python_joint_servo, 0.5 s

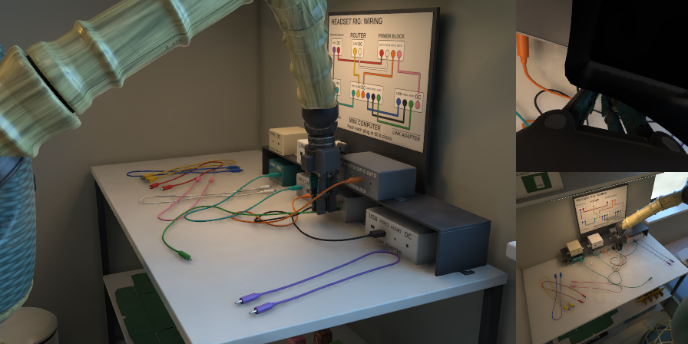R joints 125 13 29 90 -47 -47 54, 835 -104 47, 7 -2 -100, -20 -98 1, 10. Torso joints 559. Camera -18 -1038 464, 56 79 -26, 82 -58 -1
arm.servo_j([2.176, 0.222, 0.509, 1.568, -0.820, -0.818, 0.938])
arm.gripper.move(0.010)
torso.move(0.559)

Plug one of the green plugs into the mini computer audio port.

arm.servo_j([2.184, 0.220, 0.504, 1.580, -0.824, -0.805, 0.947])
arm.gripper.move(0.021)
